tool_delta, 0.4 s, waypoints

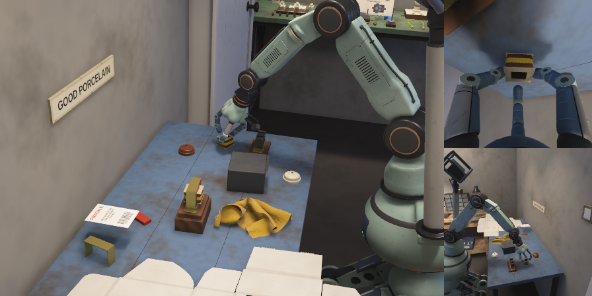R 34 795 1627, -33 91 26, -89 -21 -40, 39, tips 0 -31 147, 26 19 146, -16 9 143. Base. Camera 1642, 2 46 89, 100 -3 0

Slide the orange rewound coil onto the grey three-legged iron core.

R500472445517492539486t500509497i492487496m500500500 B500500500
